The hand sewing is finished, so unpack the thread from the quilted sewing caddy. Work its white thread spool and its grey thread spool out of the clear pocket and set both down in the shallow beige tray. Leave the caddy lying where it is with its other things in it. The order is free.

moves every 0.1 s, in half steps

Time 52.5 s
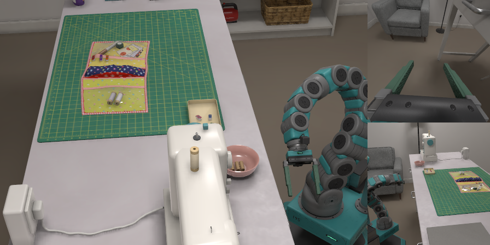C537 R596811560505552415400502495080e633763663

R498500499
R498494499
R498484499e500484500
R497470501e499468502
R497456501e500456500
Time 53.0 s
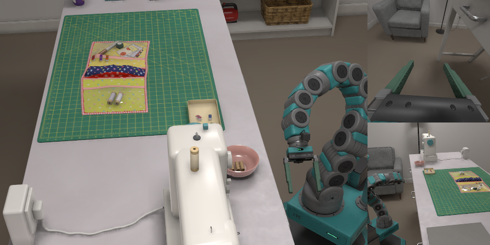C537 R596806560505552415400502495080e633760664

R498448499e503452499
R498448499e503454499
R500456500e500458500
R500460500e499460502
R498458499e500458500
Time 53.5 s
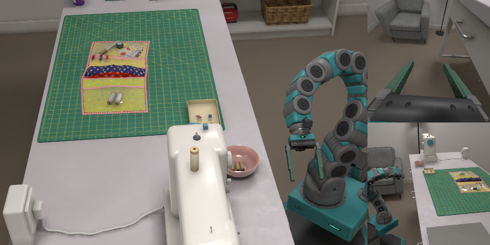C537 R596793560505552415400502495080e633747663

R497458501e500458500
R497462501e497460501
R498470499e496464500
R498484499e498478499
Re500494500
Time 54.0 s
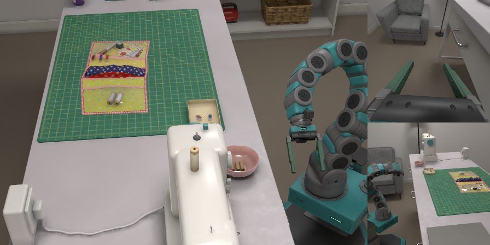C537 R596785560505552415400502495080e633737663

hold
hold
hold
R490462517500496515500
R483426536499492530500
R480416544500490533500
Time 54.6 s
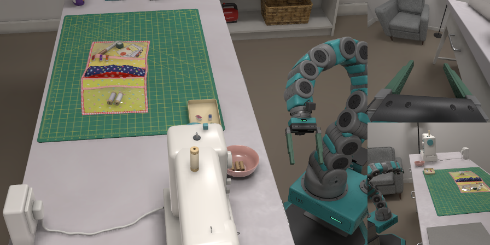C537 R594777564501552415401490492080e637735666

R475422544502490534500
R470430546504492535500
R463432547504494535500
R458440547506496534500
R452442546508496535500
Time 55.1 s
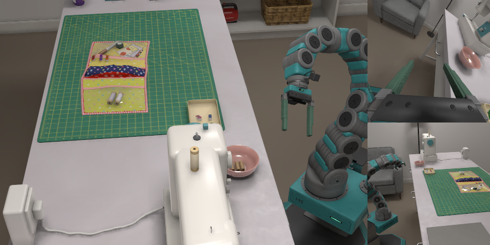C537 R585757578489554417410459485080e641730670

R450450547513498535500
R442454548515500535500
R436458548515500534500
R430464547518500533500
R425468547521500532500
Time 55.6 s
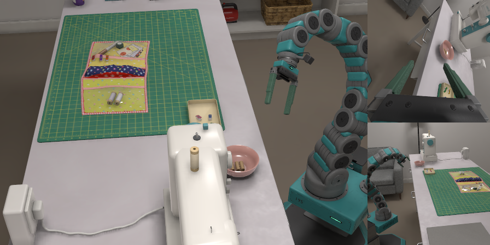C537 R569744591472559424428435476080e639724670

R421472547522500530500
R417476550522502528500
R416484549525502527500
R412484552527500528500
R409488553528500526500
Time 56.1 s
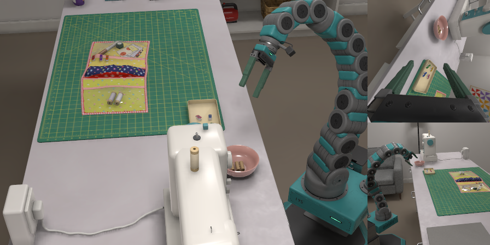C537 R550738604458565436445426462080e630718666

R405492553528500524500
R405496553531498523500
R406498556532498521500
R405506558531498519500
R408506561531496519500
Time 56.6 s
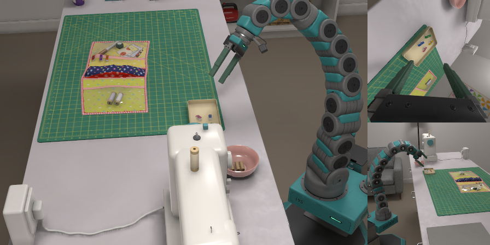C537 R522736621444570455463431438080e614715660

R409510559532496517500
R410510562532496517500
R410514562532494517500
R411512565532494517500
R413518565531492514500
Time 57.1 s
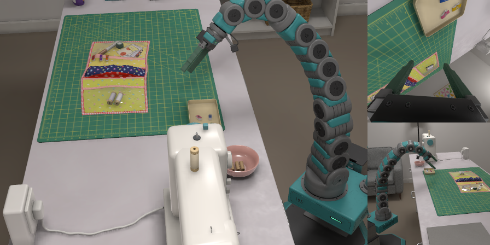C537 R498739638437572472477448418080e595717656

R416518567531492514500
R422520563530494512500
R454510538520496509500
R482506511
R501496503
